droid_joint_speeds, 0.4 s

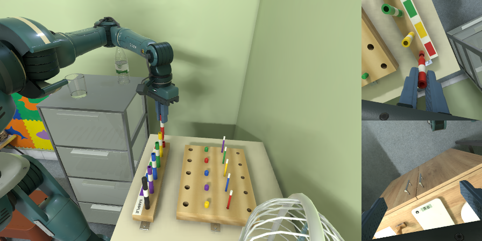R joints -7 119 34 124 128 -94 45, 306 -295 311, 0 0 -100, 0 100 0, 110. L joints 82 99 -85 127 -90 87 -85, 295 412 116, 0 -1 -100, -92 40 0, 12. Torso joints 392. Base. Camera 568 -106 483, -31 78 -54, 93 38 2

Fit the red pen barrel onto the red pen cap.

[0.00, 0.00, 0.00, 0.00, 0.00, 0.00, 0.00, 0.00, -0.04, 0.00, -0.03, -0.02, -0.04, -0.06, -0.01, 1.00, 0.001, 0.000, 0.000, 0.000]
